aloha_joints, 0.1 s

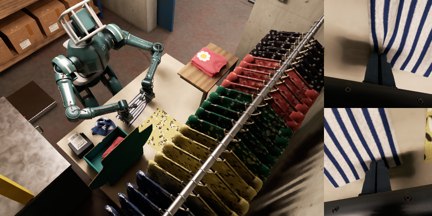R joints 78 30 -93 94 79 -81 -25, 468 -108 14, 1 1 -100, 100 0 1, 1. L joints 73 34 -88 98 75 -85 -25, 454 123 14, 1 0 -100, -100 -1 -1, 3. Torso joints 353. Base. Camera 1176 -589 1501, -34 42 -84, 75 66 3
[1.280, 0.586, -1.529, 1.709, 1.310, -1.486, -0.431, 0.03, 1.363, 0.530, -1.630, 1.640, 1.371, -1.409, -0.436, 0.01, 0.353, 0.000, 0.000, 0.000]

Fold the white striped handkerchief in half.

[1.276, 0.585, -1.533, 1.704, 1.308, -1.484, -0.435, 0.05, 1.363, 0.528, -1.632, 1.636, 1.375, -1.414, -0.442, 0.05, 0.353, 0.000, 0.000, 0.000]
